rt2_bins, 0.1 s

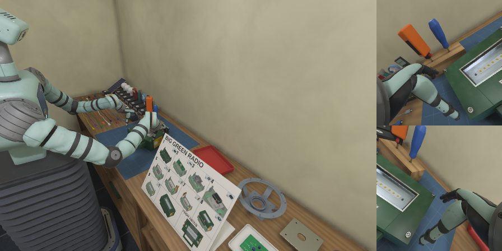R 582 -52 94, -5 16 -98, 95 30 0, 81, tips 13 -12 102, 18 93 103, 4 93 104. L 492 187 95, 7 -16 -98, -92 -40 0, 81, tips 13 13 102, 18 -92 103, 3 -94 105. Base. Camera 207 -927 738, 47 72 -51, 85 -53 4

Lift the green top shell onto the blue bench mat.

0 128 129 122 128 128 128 0 128 128 128 128 128 128 128 128 128 128 128 121 128 129 128 0 128 128 128 128 128 128 128 128 128 128 128 128
